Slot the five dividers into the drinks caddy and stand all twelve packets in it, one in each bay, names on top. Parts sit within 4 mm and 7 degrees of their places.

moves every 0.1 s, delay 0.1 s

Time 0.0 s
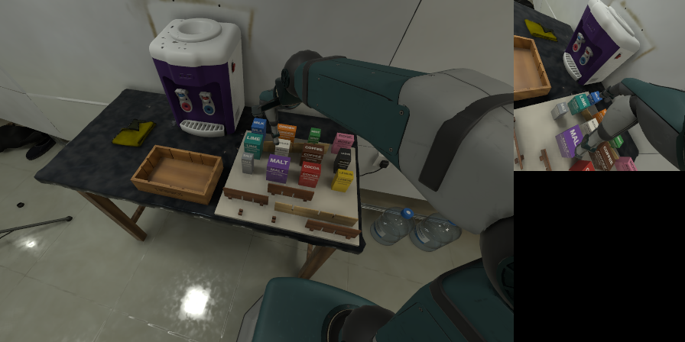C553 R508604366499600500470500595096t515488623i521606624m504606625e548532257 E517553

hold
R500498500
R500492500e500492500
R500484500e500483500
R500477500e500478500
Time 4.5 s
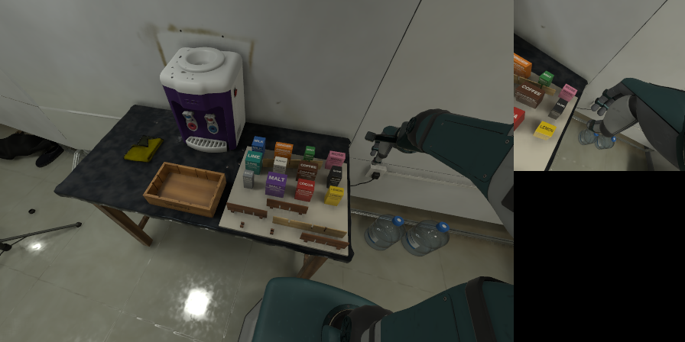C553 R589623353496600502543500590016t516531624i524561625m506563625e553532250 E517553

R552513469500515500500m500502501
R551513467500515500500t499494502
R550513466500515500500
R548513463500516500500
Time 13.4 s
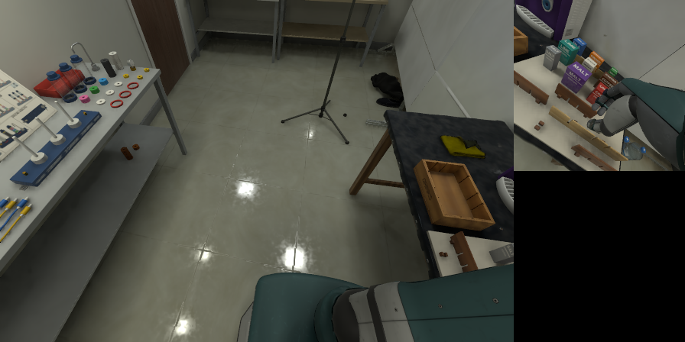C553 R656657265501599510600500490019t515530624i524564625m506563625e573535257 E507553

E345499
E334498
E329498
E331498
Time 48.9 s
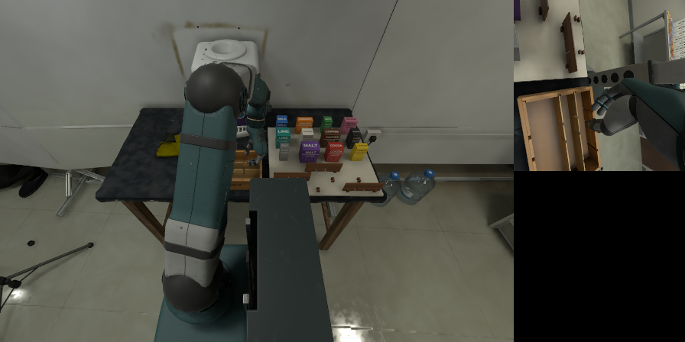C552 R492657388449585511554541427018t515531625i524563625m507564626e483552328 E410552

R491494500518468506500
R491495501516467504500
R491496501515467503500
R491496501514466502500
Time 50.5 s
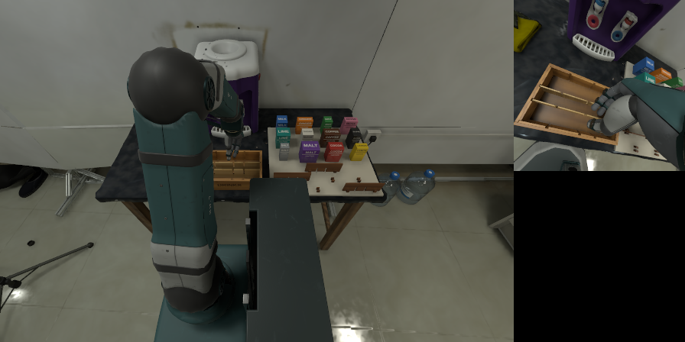C552 R475656388484593466525537589018t515531625i524563625m507564626e475541312 E410552

R489502500505476493500
R493501500503486496500
R497500500
hold
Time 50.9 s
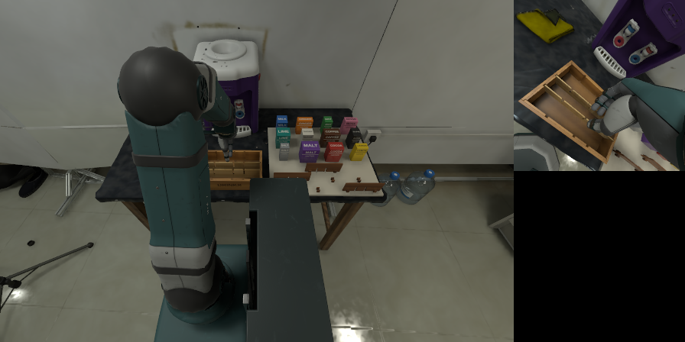C552 R472657388502595470500530595018t515531625i524563625m507564626e473540310 E410552

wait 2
Rt500494500i498496500m498495500
Rt501490501i497492498m498492497
Rt501490500i498492497m498492496
Rt500490500i499492497m499492496
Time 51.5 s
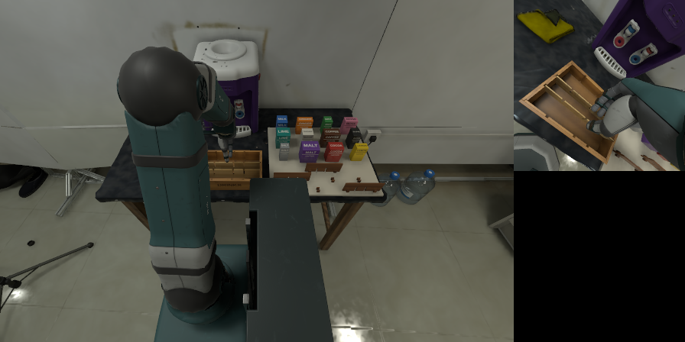C552 R472657388501595470500530595019t515524625i522558624m505558624e472540310 E410552

Rt499491500i499492497m500492496
Rt499493500i499492497m500493496
Ri499492496m500493495
Ri499493496m500494495
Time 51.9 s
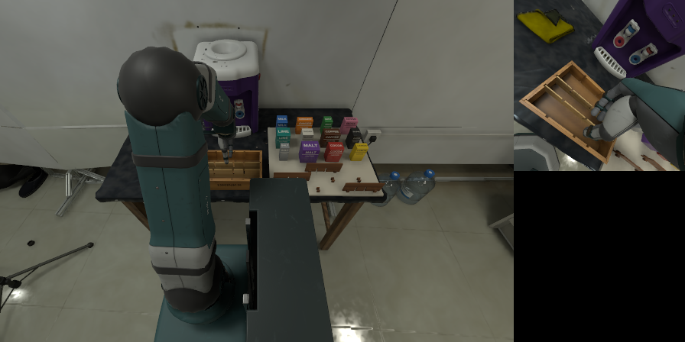C552 R472657388501595470500530595020t515515625i521549621m505549620e472540310 E410552

Rt500499500m501495496
Ri500497498m501496497
Rt500499500i500498498m500498497
Ri500498498
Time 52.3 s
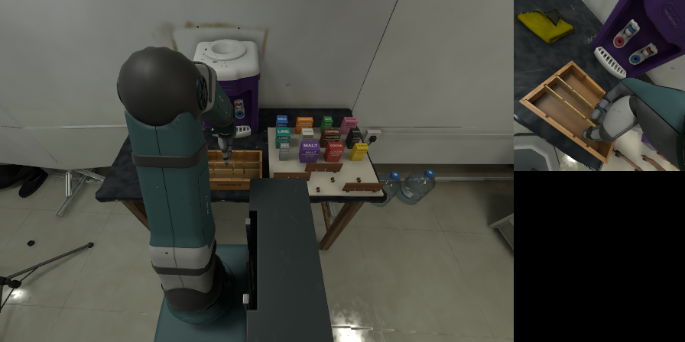C552 R472657388501595470500530595015t515513625i520542617m505543614e472540310 E410552

Rt500499500i500498498m500499498
Ri500499498 B494500500
Rt500499500 B482500500
B468500500
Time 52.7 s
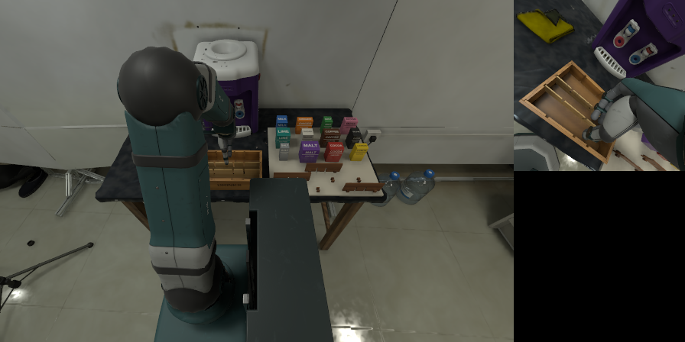C552 R473657388502595470500530595014t515512625i520540614m505541612e475540310 E410552

B457500500
B448500500
B441500500
B436500500
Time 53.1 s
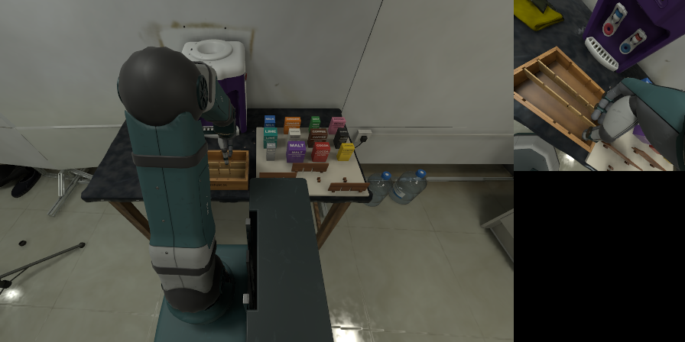C552 R472657388501595470500530595014t515511625i520540614m505541612e473540310 E410552

B435500500
B437500500
B443500500
B450500500
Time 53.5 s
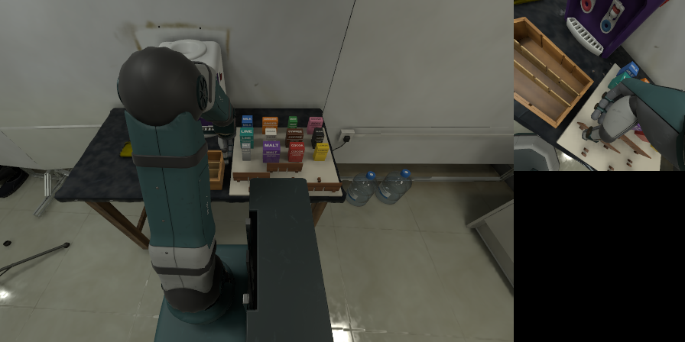C552 R472657388501595470500530595014t515511625i520540614m505541612e472540310 E410552

B460500500
B471500500
B484500500
hold
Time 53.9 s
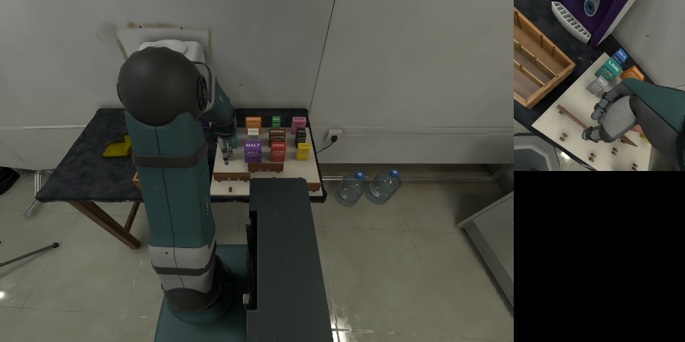C552 R472657388501595470500530595014t515511625i520540614m505541612e472540310 E410552

hold
hold
hold
hold
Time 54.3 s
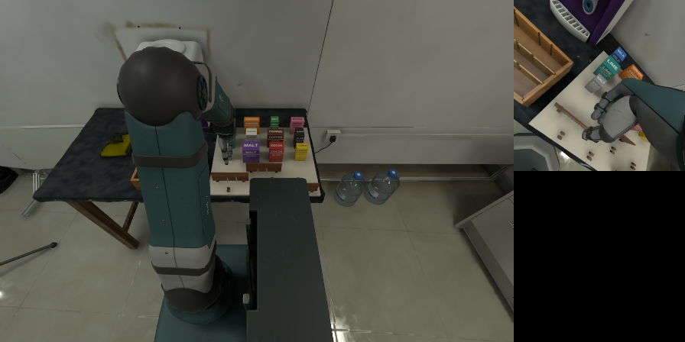C552 R472657388501595470500530595014t515511625i520540614m505541612e473540310 E410552

hold
R500513500t500499500
R500526501
R500535502
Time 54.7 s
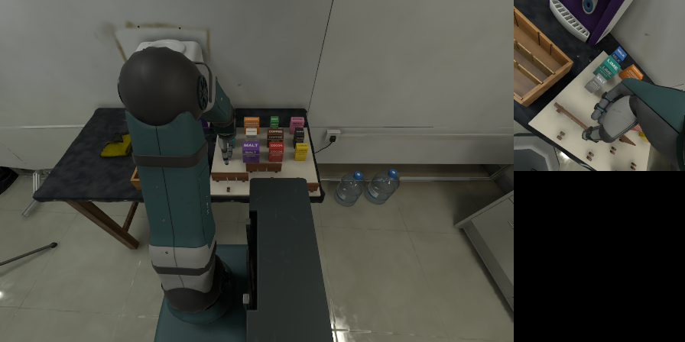C552 R472659389501595470500530595015t515511625i520540614m505541612e473541312 E410552

R499538502
R500536500
R500531500500501500500
R500524498
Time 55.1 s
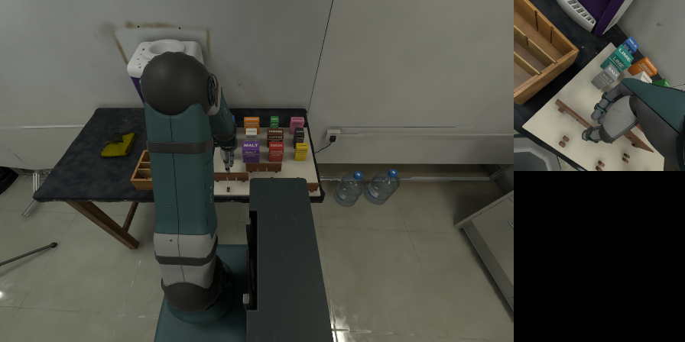C552 R472676389501595469500531595015t514511625i520540614m505541612e473548324 E410552

R500517496500500500500
R500509497
hold
hold
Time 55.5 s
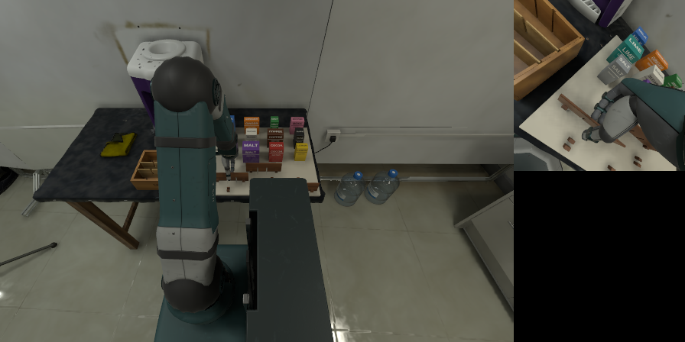C552 R472682388501595469501531595015t514511625i520540614m505541612e473550327 E410552

hold
Rt498509500
hold
Rt499509500
Rt500508500
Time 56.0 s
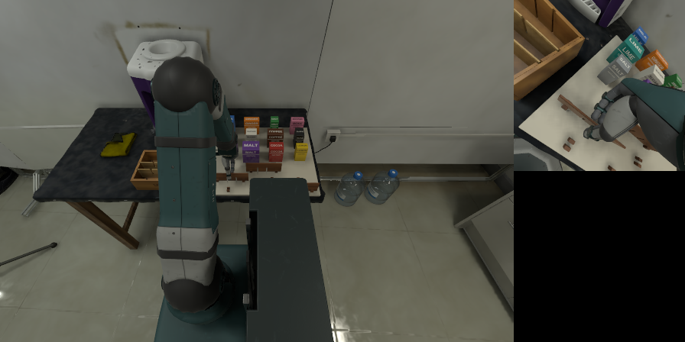C552 R472682388501595469501531595008t513518625i520540614m505541612e473550327 E410552

Rt501507500
Rt501507500
Rt501507499
Rt501508499
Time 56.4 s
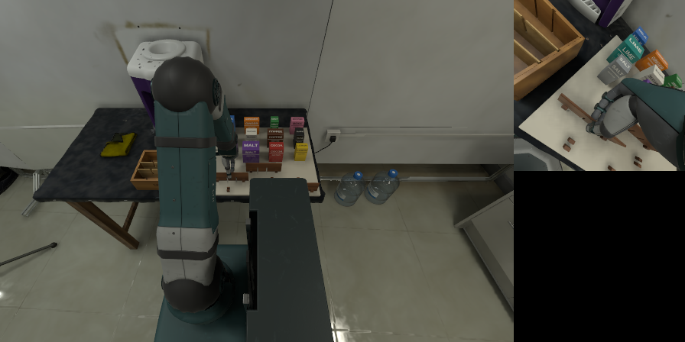C552 R472682388501595469501531595000t514526625i520540614m505541612e473550327 E410552

Ri500499500
Rt501506500i500497500
hold
hold
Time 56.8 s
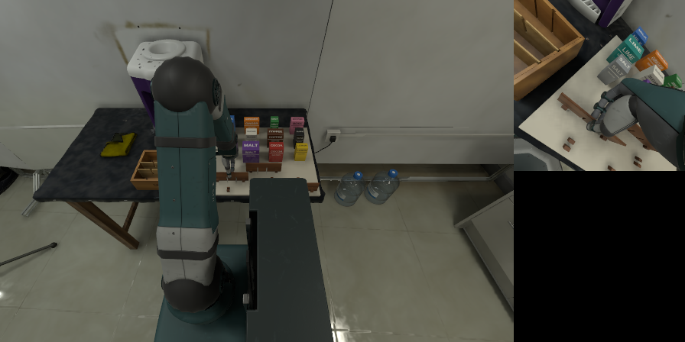C552 R472682388501595469501531595000t514527625i520540615m505542612e473550327 E410552

Rt501508499i501497497
hold
hold
R500500499t501509498i500499499
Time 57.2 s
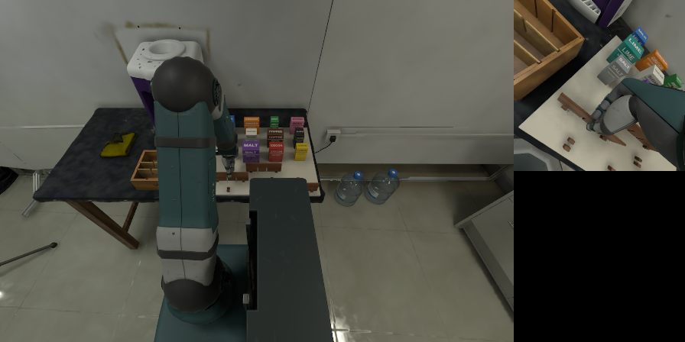C552 R472682388501595469501531595000t514527626i520540614m505542612e473550327 E410552

R500495500t502512497
R500488500t502513497i501498498
R500479500t502513497i501496497m500498499
R500471500i501495497m500496499
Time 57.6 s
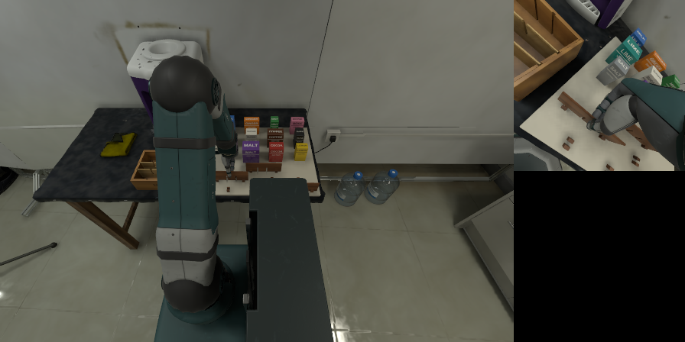C552 R472678388501595469501531595000t514529625i519542615m505543612e473548323 E410552

R500463500
R500458500
R500460500
R500467500
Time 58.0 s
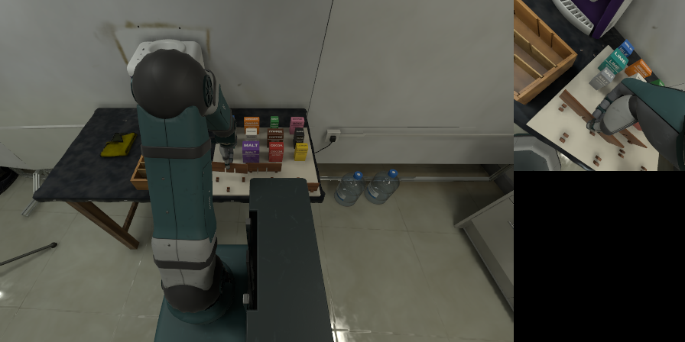C552 R472662388501595469501531595000t515529626i520541615m505542613e473541312 E410552

R500481500
R500493500
hold
hold
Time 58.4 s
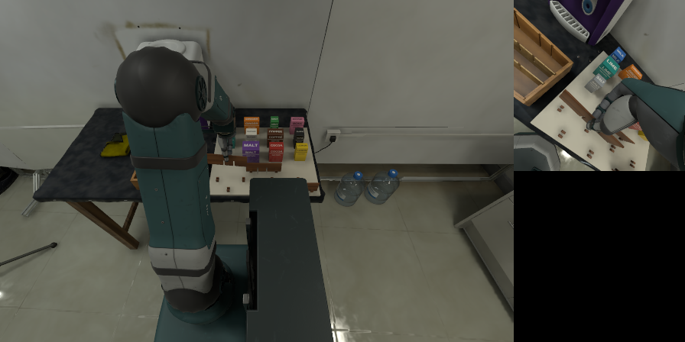C552 R472655388501595469501531595000t515529626i520541615m505542613e472540309 E410552

R488500502498507503500
R476500503497514506500
R466501504495519508500
R461501504494522509500
